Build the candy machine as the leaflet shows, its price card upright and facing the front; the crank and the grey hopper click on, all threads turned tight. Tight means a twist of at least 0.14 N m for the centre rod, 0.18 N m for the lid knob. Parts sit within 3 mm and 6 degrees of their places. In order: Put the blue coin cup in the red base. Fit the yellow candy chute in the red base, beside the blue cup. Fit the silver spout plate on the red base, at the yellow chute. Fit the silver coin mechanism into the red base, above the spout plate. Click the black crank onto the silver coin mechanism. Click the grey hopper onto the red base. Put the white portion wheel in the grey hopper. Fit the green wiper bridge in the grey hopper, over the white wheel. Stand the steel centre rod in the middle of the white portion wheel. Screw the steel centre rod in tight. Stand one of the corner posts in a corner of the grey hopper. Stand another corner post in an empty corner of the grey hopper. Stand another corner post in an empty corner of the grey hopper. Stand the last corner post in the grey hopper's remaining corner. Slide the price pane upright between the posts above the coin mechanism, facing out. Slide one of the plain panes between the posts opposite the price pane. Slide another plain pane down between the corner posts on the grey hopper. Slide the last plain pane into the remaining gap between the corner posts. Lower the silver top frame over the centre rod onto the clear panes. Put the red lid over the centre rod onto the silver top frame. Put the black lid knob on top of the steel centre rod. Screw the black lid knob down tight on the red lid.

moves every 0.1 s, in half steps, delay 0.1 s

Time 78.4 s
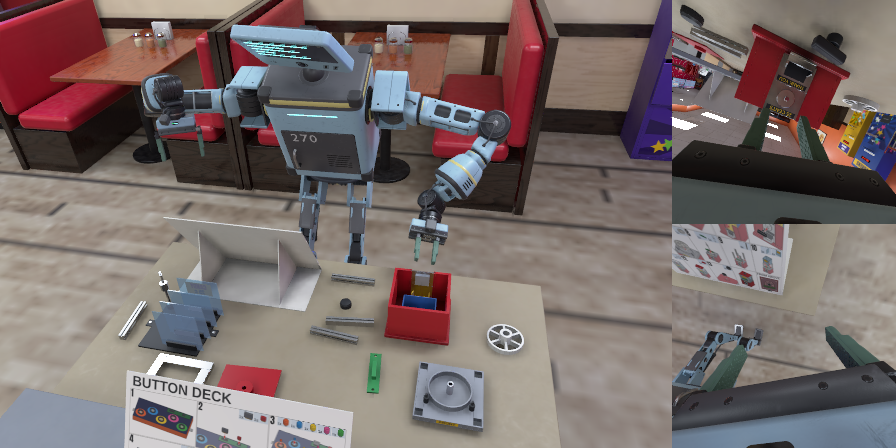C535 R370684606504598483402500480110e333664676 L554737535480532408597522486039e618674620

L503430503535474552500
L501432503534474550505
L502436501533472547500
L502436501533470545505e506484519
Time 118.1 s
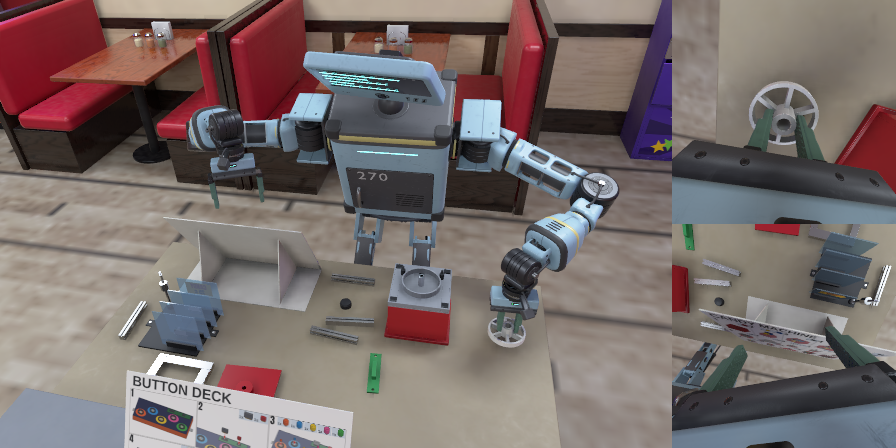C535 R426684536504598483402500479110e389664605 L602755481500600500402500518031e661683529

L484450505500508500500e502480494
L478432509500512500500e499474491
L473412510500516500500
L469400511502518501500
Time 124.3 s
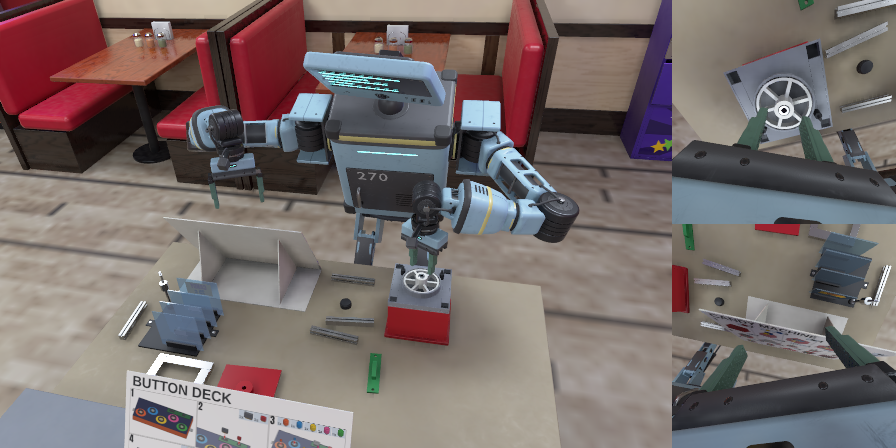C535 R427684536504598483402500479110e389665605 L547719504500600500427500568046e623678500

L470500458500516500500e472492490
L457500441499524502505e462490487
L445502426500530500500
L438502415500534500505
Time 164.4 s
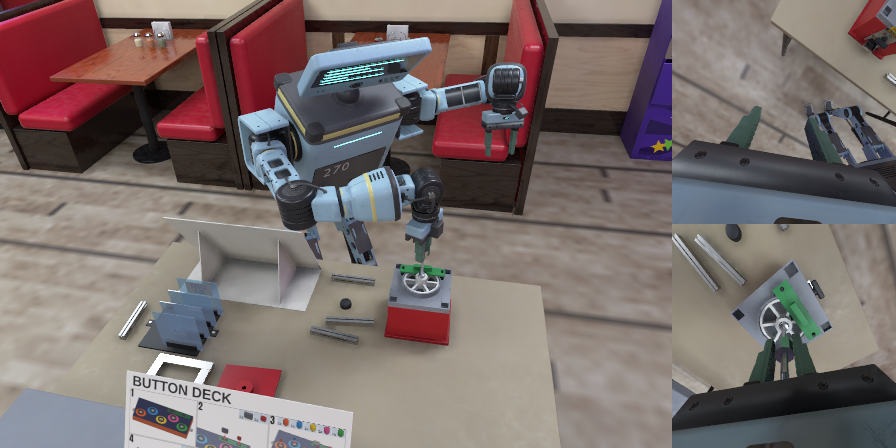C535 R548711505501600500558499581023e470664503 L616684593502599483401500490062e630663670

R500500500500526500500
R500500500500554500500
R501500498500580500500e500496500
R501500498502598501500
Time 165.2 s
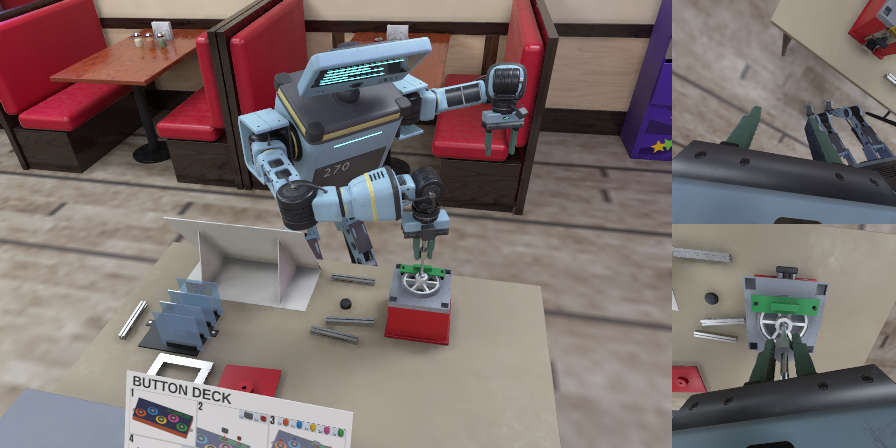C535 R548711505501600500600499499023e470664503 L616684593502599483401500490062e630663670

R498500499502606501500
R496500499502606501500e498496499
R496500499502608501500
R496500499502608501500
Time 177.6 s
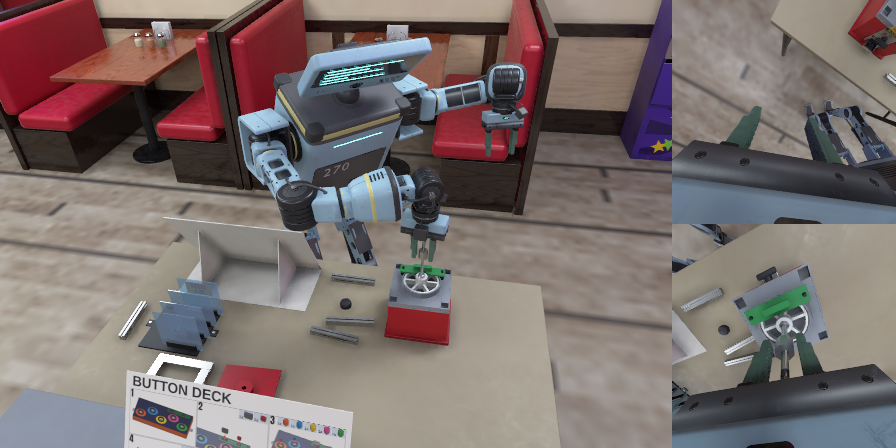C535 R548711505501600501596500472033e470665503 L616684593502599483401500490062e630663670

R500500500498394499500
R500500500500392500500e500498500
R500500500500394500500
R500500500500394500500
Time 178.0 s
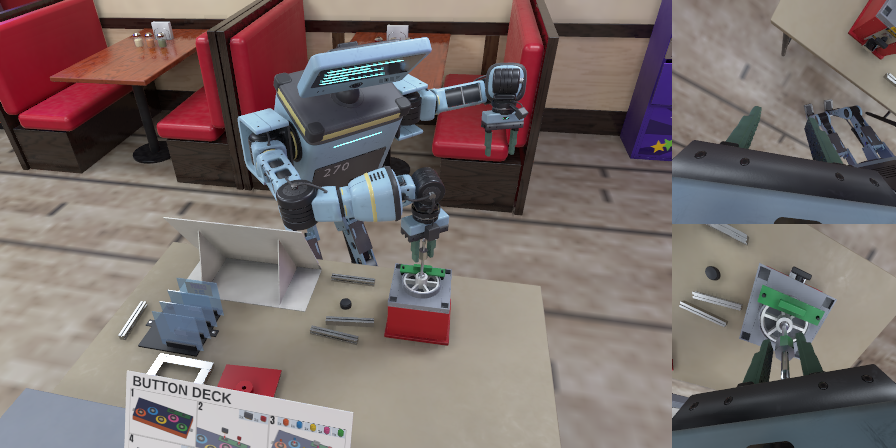C535 R548711505500600500587500549033e470664503 L616684593502599483401500490062e630663670

R500500500501396498500
R500500500499410497500e498496499
R500500500498430499500
R500498500500460500500
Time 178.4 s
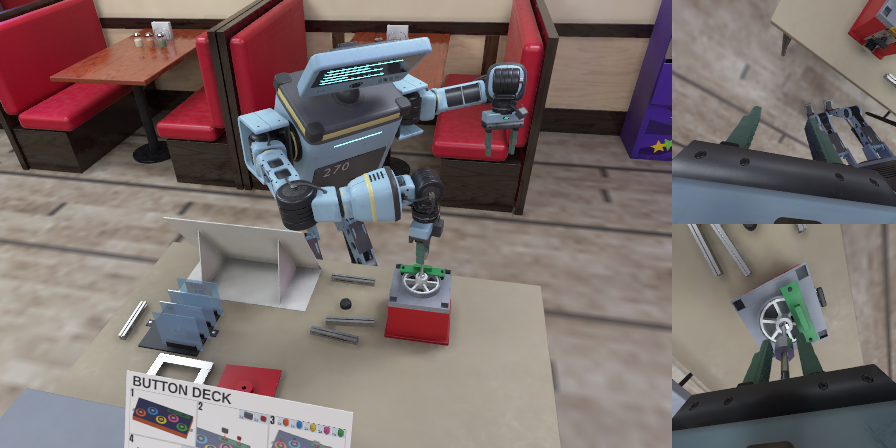C535 R547711505501600500535500594033e470664503 L616684593502599483401500490062e630663670

hold
hold
R500500500500502500467
hold
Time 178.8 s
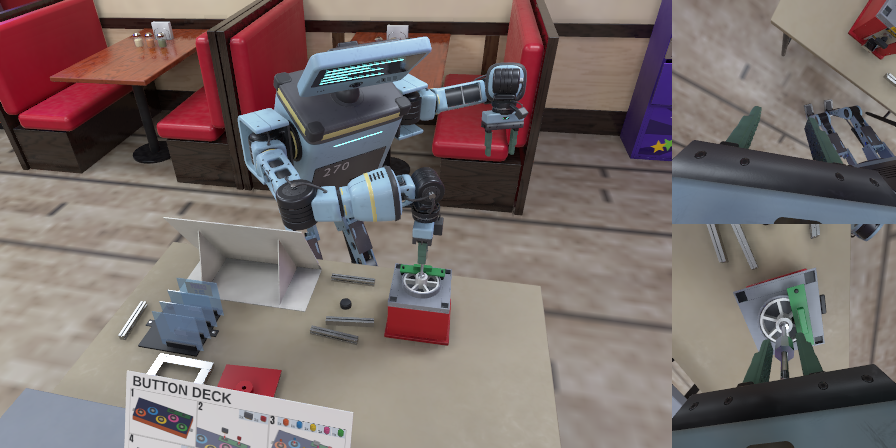C535 R548711505501600500524499597033e470664503 L616684593502599483401500490062e630663670

hold
hold
R500500500500504500500
R500500500500526500500
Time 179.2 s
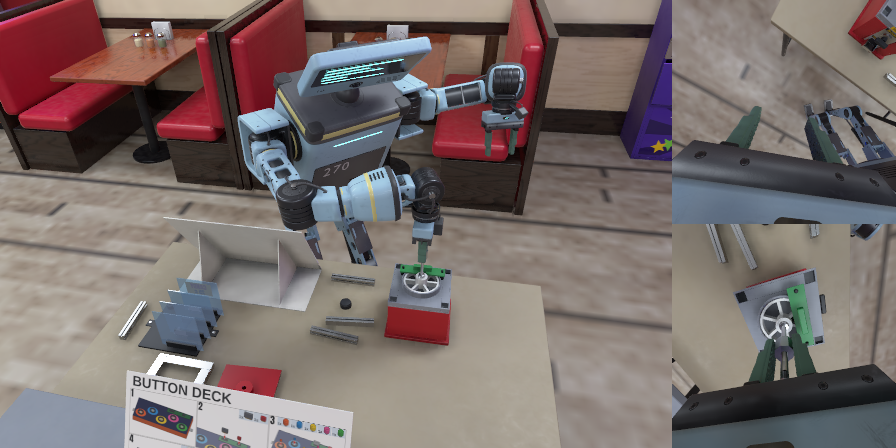C535 R548711505501600500525499597023e470664503 L616684593502599483401500490062e630663670

R500500500500554500500
R500500500500580500500
R500500500500598500500e500496500
R501500498502606501500
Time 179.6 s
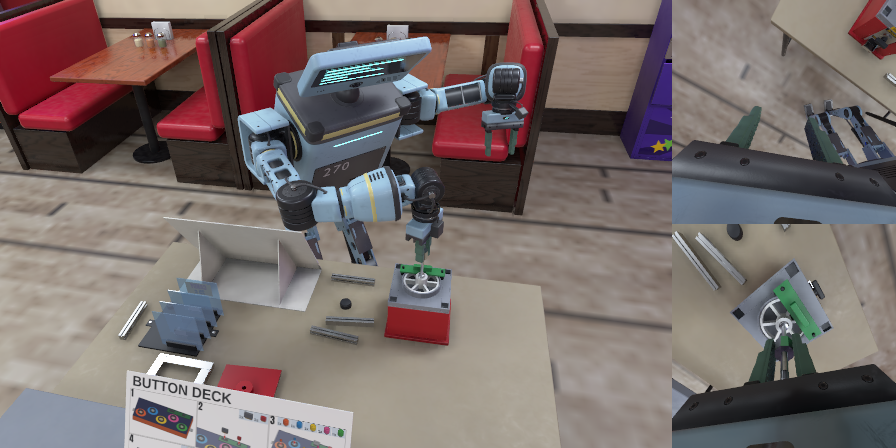C535 R548711505501600500565499576023e470665503 L616684593502599483401500490062e630663670

R501500498502606501500
R499500497502606501500e498498499
R499500497502608501500
R499500497502608501500
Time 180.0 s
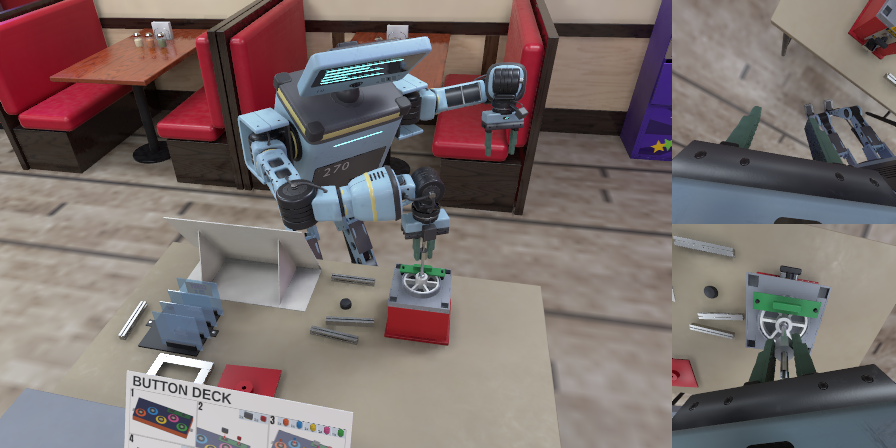C535 R548711505501600500600499507023e470664503 L616684593502599483401500490062e630663670

R499500497502608501500
R498500499502608501500e498498499
R498500499502608501500
R496500499502608501500
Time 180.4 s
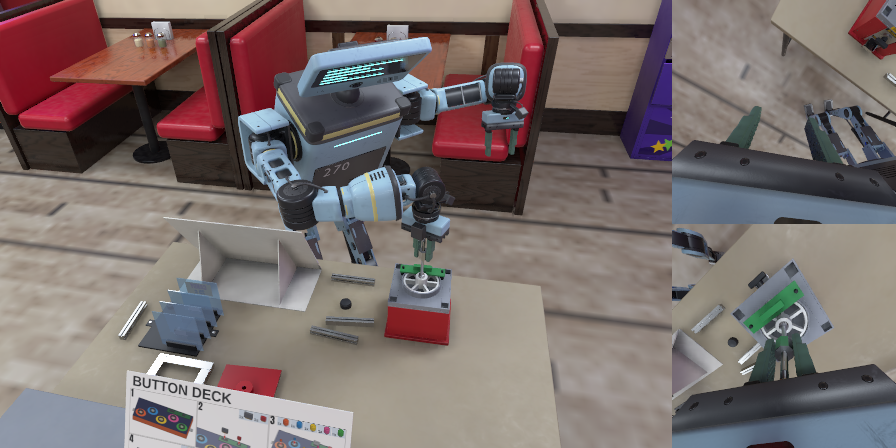C535 R548711505501600500575499434023e470664503 L616684593502599483401500490062e630663670

R496500499502606501500e498498499
R496500499502606501500
R496500499502608501500
R496500501503608499500
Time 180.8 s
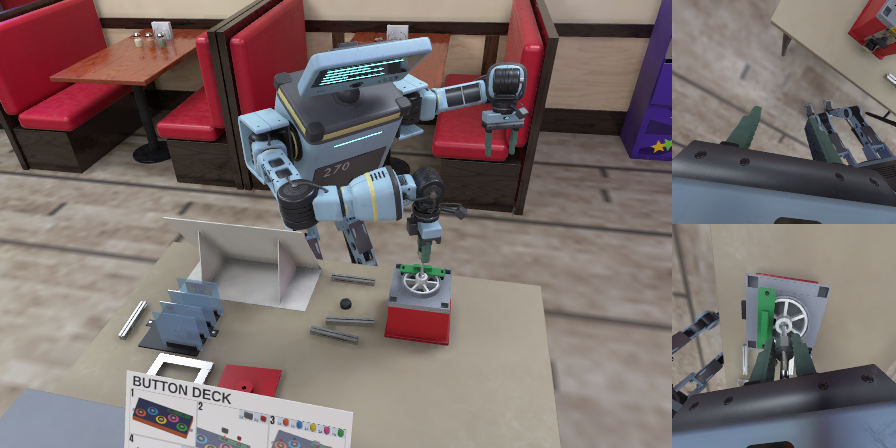C535 R548711505501600500505499400023e470664503 L616684593502599483401500490062e630663670

R496500501503608499500e494498498
R496500501502608501500
R496500501502608501500
R497500501502608501500e498500499
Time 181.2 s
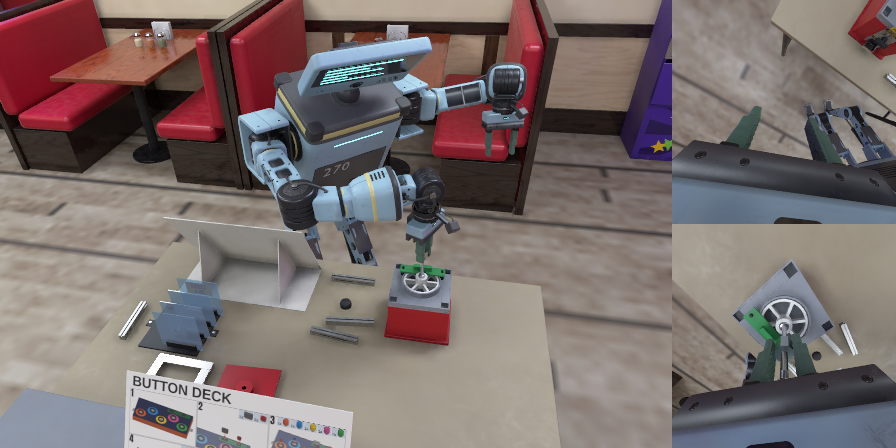C535 R548711505501600499432500427023e470664503 L616684593502599483401500490062e630663670

R497500503503608499500
R497500503503608499500
R497498503503606499500e498500499
R497498501503608499500
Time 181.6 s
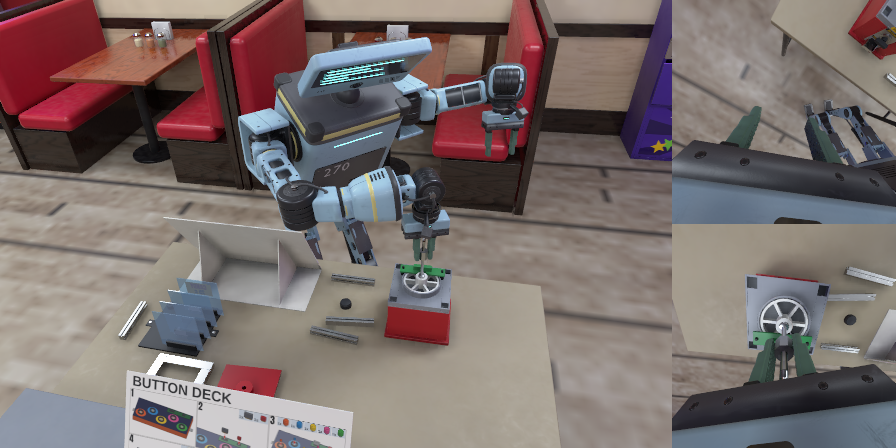C535 R548711505500600499400500497023e470664503 L616684592502599483401500490062e630663670

R498500499503608499500
R499500497501592498500e494500498
R498500499500572500500
R498500499500542500500
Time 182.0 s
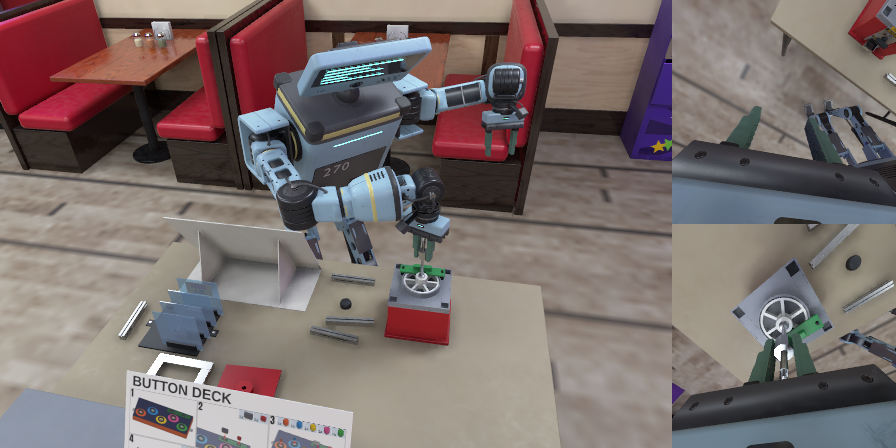C535 R548711505501600500422501562023e470664503 L616684592502599483401500490062e630663670

R499500502500516500500
hold
hold
R499500502500502500517
hold
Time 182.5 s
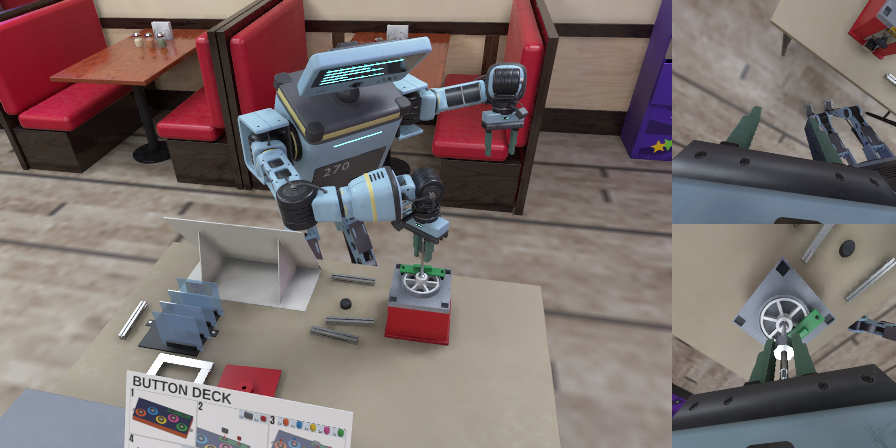C535 R548711505501600500430501571023e470664503 L616684593502599483401500490062e630663670

hold
hold
R501498498
R501488498
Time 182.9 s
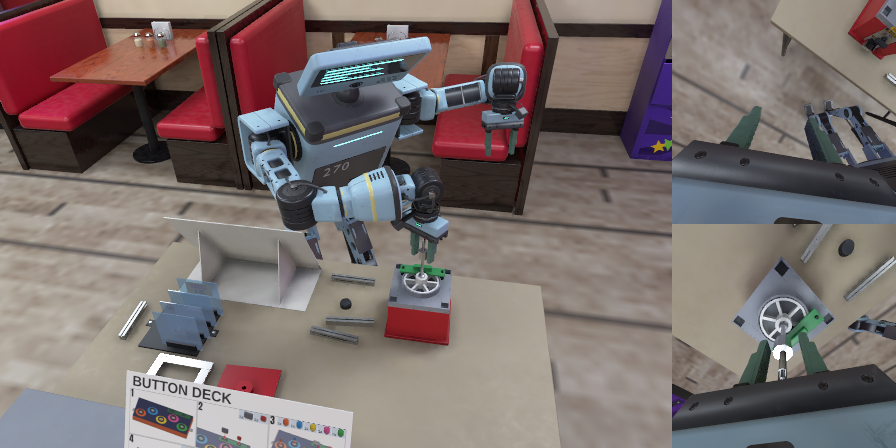C535 R548711505501600500430501572040e470664503 L616684593502599483401500490062e630663670

R500474500
R499454502
R500438500
R500430500
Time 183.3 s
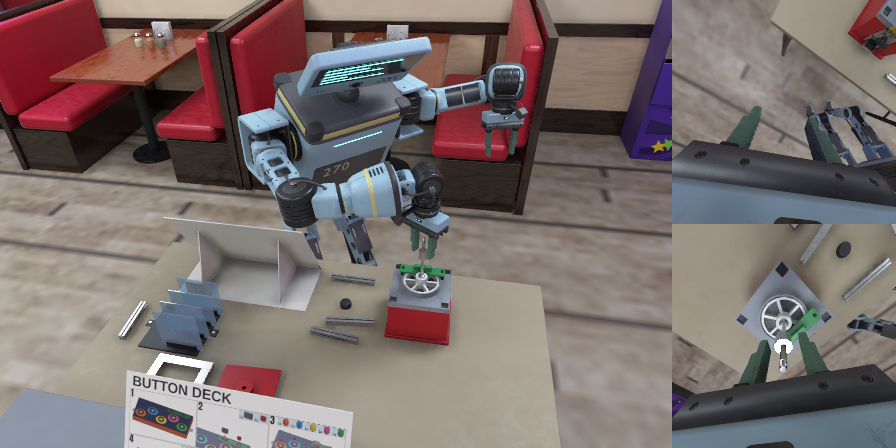C535 R548705505501600500430501572040e470662503 L616684593502599483401500490062e630663670

R498434499e502460505
R498448499
R500466500
R500482500
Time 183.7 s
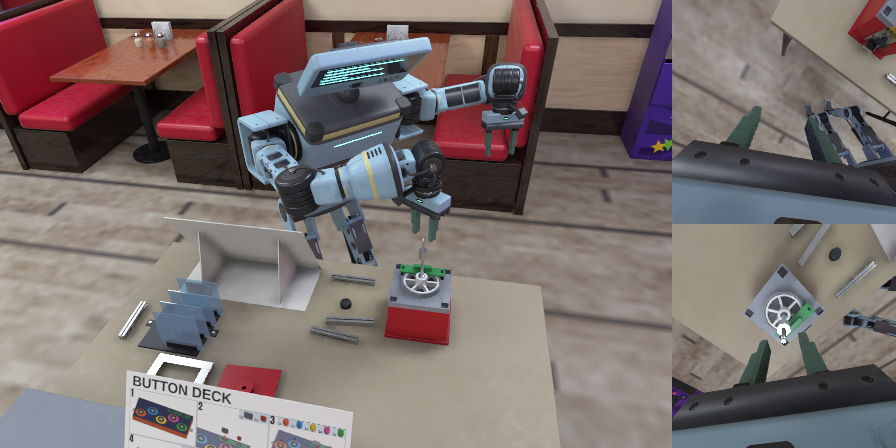C535 R547692505501600500430501572040e471654504 L616684593502599483401500490062e630663670

hold
R500500500
hold
R498500499500498500500
R490500499500492500500e484490497
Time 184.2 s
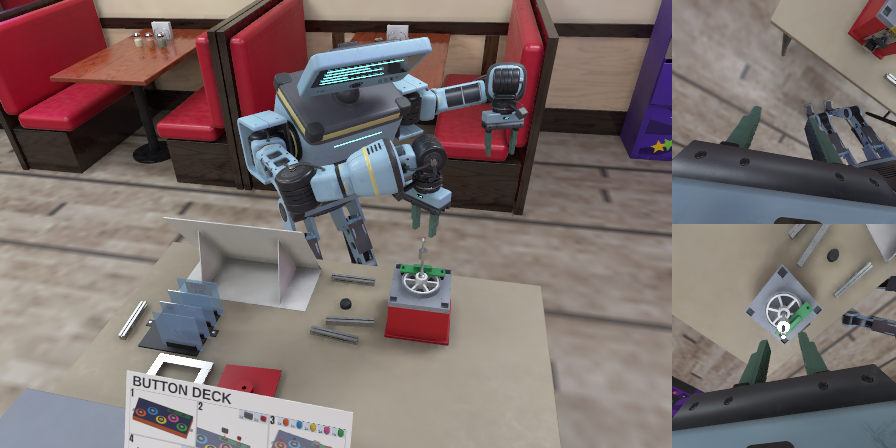C535 R547689505501600500430501572040e472653504 L616684593502599483401500490062e630663670

R477502499500484500500e475482494
R460506499500470500500e458488488
R444516498500456500500
R436528495500444500500
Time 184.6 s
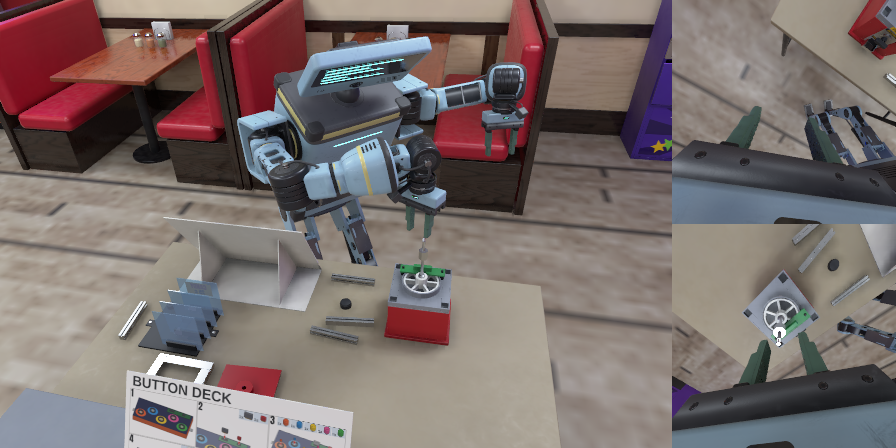C535 R543690505501600500422501562040e466651503 L616684593502599483401500490062e630663670

R434542496500436500500
R436560497500434500500
R440570496499434502500
R444574496499434502500
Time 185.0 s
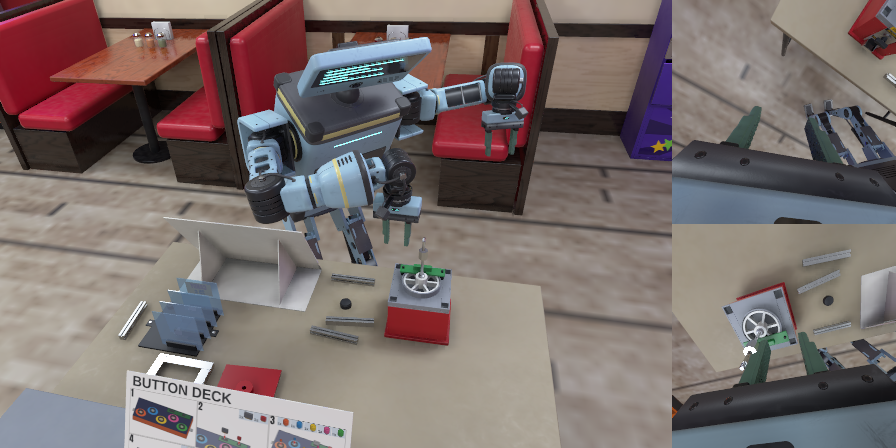C535 R529699504501600500402501521040e452658499 L616684593502599483401500490062e630663670

R446576496500432500503e440536496
R448578499500432500500
R448578499499432502500
R452582498501434503500
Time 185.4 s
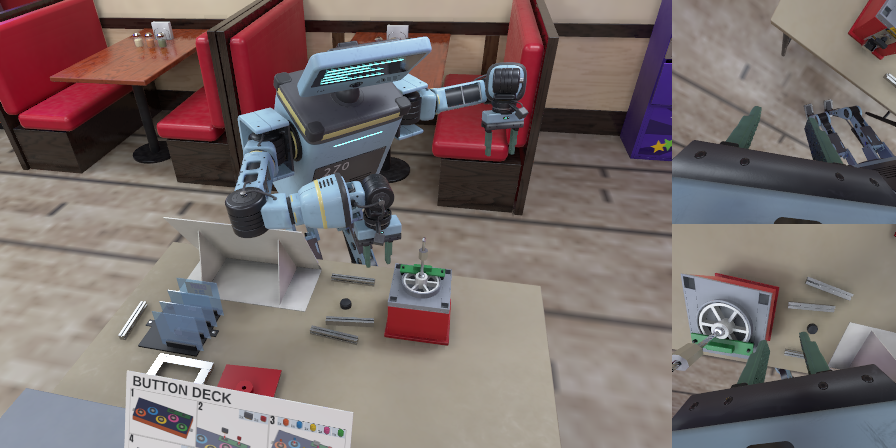C535 R517715504501600500404501472043e439666498 L616684593502598483401500490062e630662670

R456582498500434500500
R461586497500432500500
R465586499500432500500e470528507
R468588500500432500500
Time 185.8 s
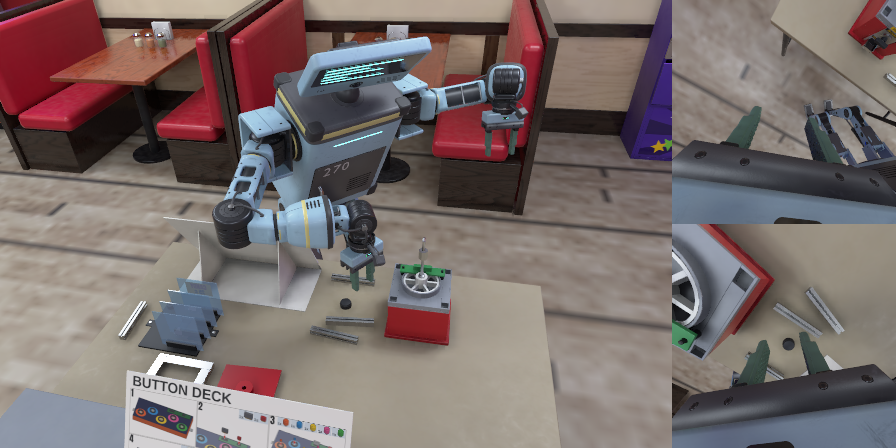C535 R507733503500600500430500429043e430675499 L616684593502599483401500490062e630663670

R469586498500434500500
R472578497500440500500
R475566498500450500500
R483546501500464500500
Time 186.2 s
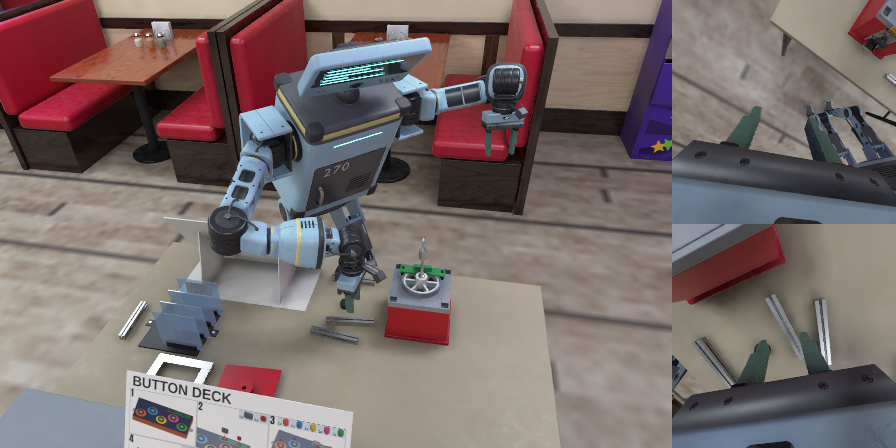C535 R500752503500600500471500404043e424681501 L616684593502599483401500490062e630663670

R489530501500476500500
R496514499
hold
R500500500
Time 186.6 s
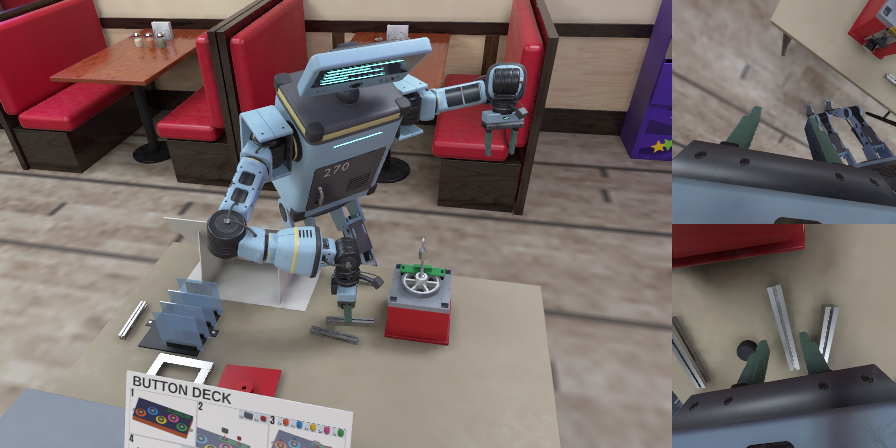C535 R498759503500600501490501400043e423684502 L616684593502599483401500490062e630663670

hold
R500502500
R501508498497498501500
R503518497
R504528495
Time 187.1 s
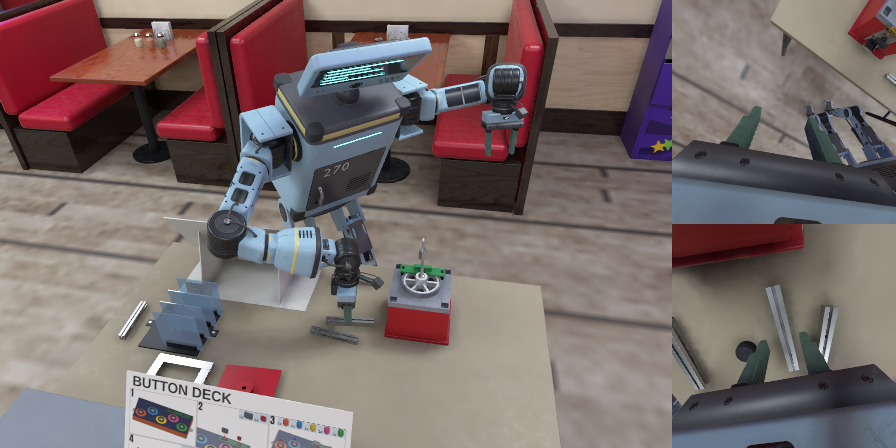C535 R498760503500600500491500400043e423684502 L616684593502599483401500490062e630663670

R504536495e513510500
R501530496
R501518498
R500510500
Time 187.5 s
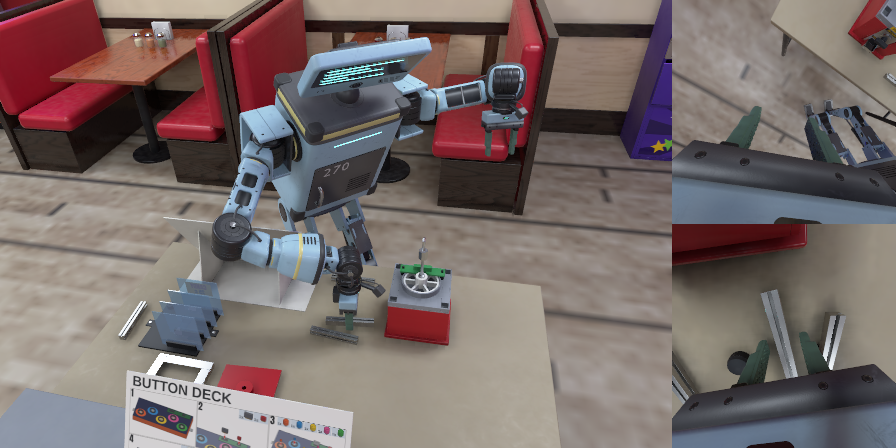C535 R499766502500600499491499400043e425686502 L616684593502599483401500490062e630663670

R499504502
hold
R500500500499500502460
R500500500499500502460
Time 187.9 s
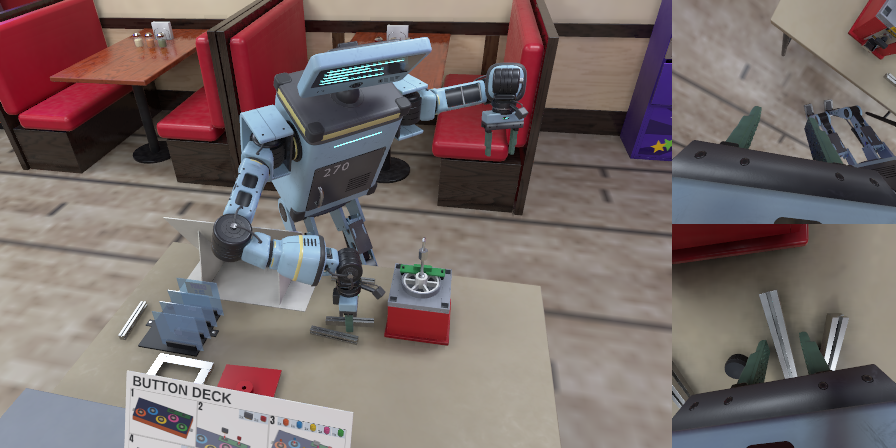C535 R499768502500600499491499400043e426687502 L616684593502599483401500490062e630663670

R500500500500500500464
hold
hold
hold
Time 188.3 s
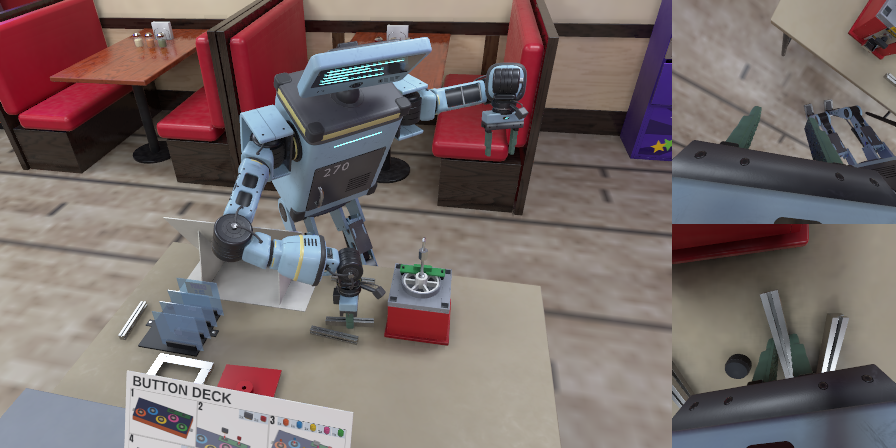C535 R499767502499600499491499400017e426687502 L616684593502599483401500490062e630663670

R500500500
R500494500
R500484500
R501474498
R501468498
R501470498
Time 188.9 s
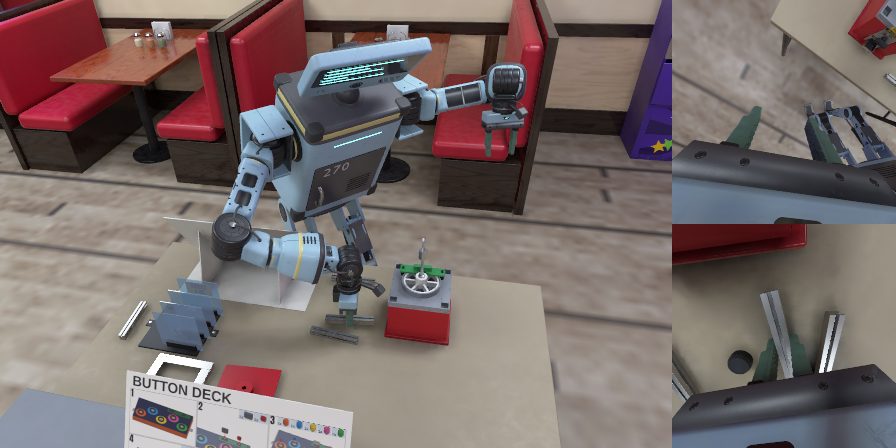C535 R498765502499600499491499400017e425686502 L616684593502599483401500490062e630663670

R500478500
hold
hold
R500500500
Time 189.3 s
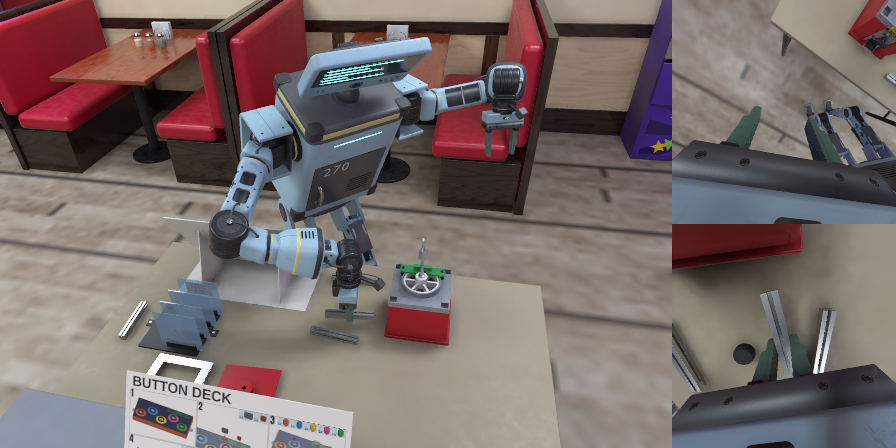C535 R499760502499600499491499400017e424684502 L616684593502599483401500490062e630663670

hold
R498498499
R496492492500496500500
R495482484500492500500
R490472467500484500500
R483468450500478500500
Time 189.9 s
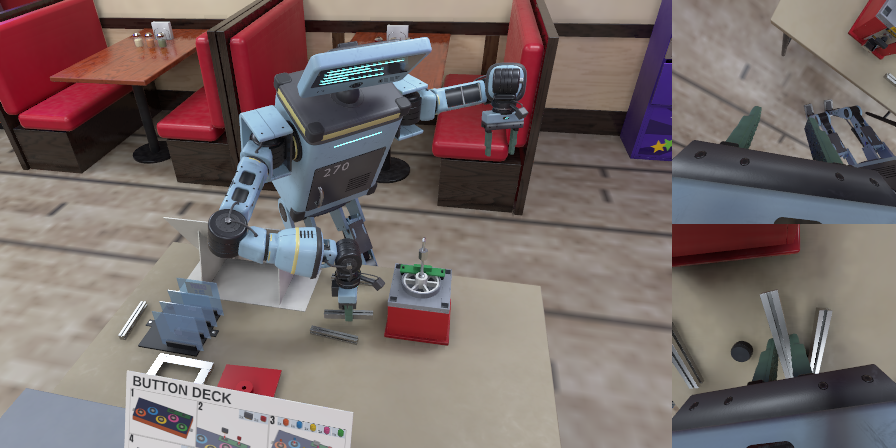C535 R498758500499600499494499400017e423683502 L616684593502599483401500490062e630663670

R476470433500472500500
R473478423499468502500e487476500
R471498418499466502500
R473516419500466500500
